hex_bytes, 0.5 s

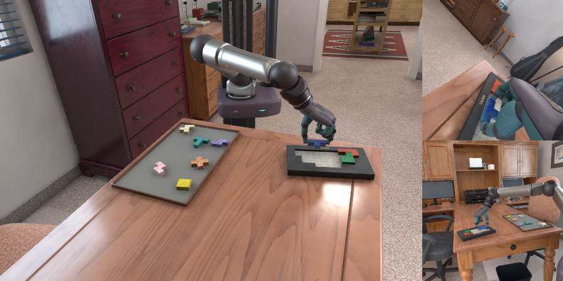R 295 491 821, 0 100 0, 98 0 -20, 33, tips 15 12 124, 15 76 125, 6 45 63, -10 43 56, -22 42 51. Camera 550, -3 50 87, 100 6 0

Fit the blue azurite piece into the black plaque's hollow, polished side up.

7ED86783B8047F57DED18800800800800800800800800800800800800800800800
